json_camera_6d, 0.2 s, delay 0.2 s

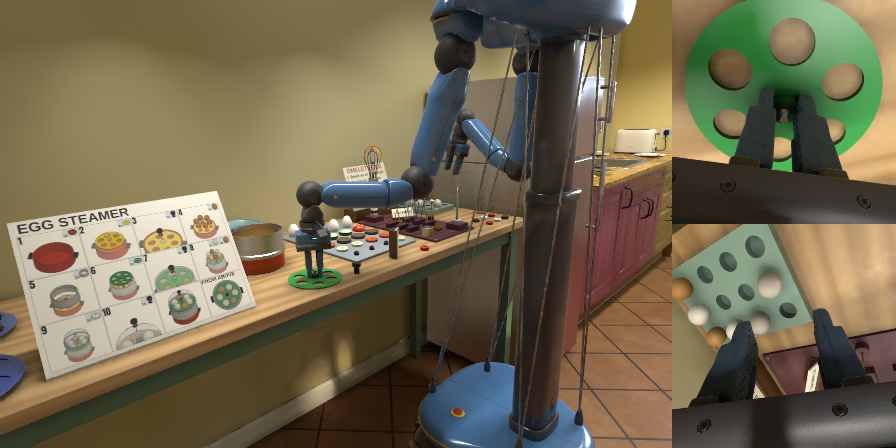R 499 -235 1806, -11 87 48, 42 48 -77, 47. L -60 137 1180, 4 97 25, -99 8 -15, 19. Base. Camera 446, -5 -97 -25
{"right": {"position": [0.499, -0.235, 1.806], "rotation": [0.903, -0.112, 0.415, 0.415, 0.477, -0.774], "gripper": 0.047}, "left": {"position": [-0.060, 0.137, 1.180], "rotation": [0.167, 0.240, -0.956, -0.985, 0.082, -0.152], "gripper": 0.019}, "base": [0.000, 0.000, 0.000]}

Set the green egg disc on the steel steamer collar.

{"right": {"position": [0.499, -0.235, 1.806], "rotation": [0.903, -0.112, 0.415, 0.415, 0.477, -0.774], "gripper": 0.047}, "left": {"position": [-0.068, 0.065, 1.165], "rotation": [0.208, 0.238, -0.949, -0.977, 0.092, -0.191], "gripper": 0.012}, "base": [0.000, 0.000, 0.000]}
